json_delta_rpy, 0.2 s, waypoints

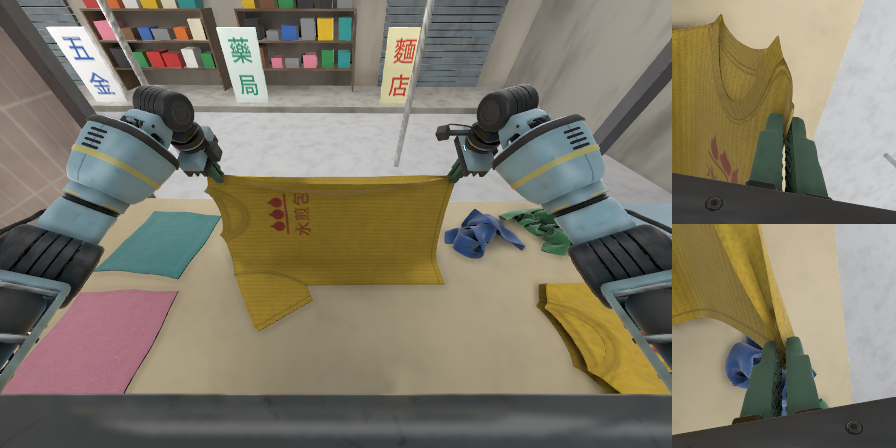R 656 -316 1072, 34 0 -94, 94 -1 34, 6. L 657 317 1071, 35 -1 -94, 94 0 35, 5. Base. Head 0 45. Camera 132 0 1415, 71 0 -71, 0 -100 0

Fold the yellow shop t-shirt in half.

{"right": {"position": {"x": 0.1, "y": 0.0, "z": -8.0}, "rotation": {"roll": -0.1, "pitch": 0.5, "yaw": 0.0}, "grip": 0.04}, "left": {"position": {"x": 0.2, "y": 0.0, "z": -7.9}, "rotation": {"roll": 0.0, "pitch": 1.0, "yaw": 0.5}, "grip": 0.06}, "base": {"forward": -0.1, "left": 0.0, "turn_left": 0.0}}
